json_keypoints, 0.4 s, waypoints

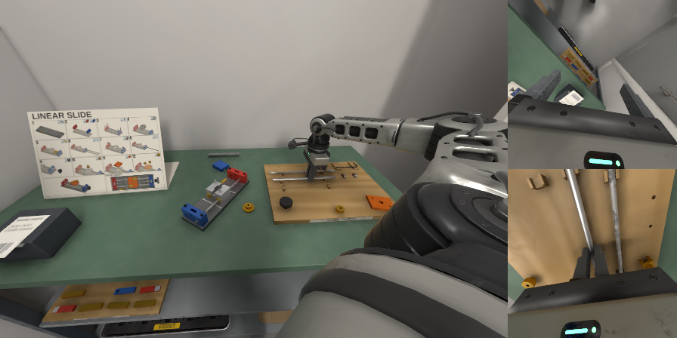R 329 -561 37, 0 0 -100, 77 -64 0, 9. L 420 262 301, 0 0 -100, 0 100 0, 110. Base. Head -43 36. Camera 104 -60 444, 59 -55 -59, -68 -73 0
{"right": {"points": [328.7, -561.8, 156.8, 317.4, -552.0, 36.8, 339.8, -570.6, 36.7]}, "left": {"points": [420.0, 261.7, 421.1, 420.0, 326.7, 301.1, 420.2, 196.7, 301.1]}, "base": [0.0, 0.0, 0.000], "head": [-0.749, 0.628]}

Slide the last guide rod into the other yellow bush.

{"right": {"points": [327.8, -532.2, 192.0, 321.2, -524.8, 72.0, 334.9, -539.5, 72.0]}, "left": {"points": [420.7, 261.7, 420.7, 420.7, 326.7, 300.7, 420.9, 196.7, 300.7]}, "base": [-0.1, 0.0, 0.000]}
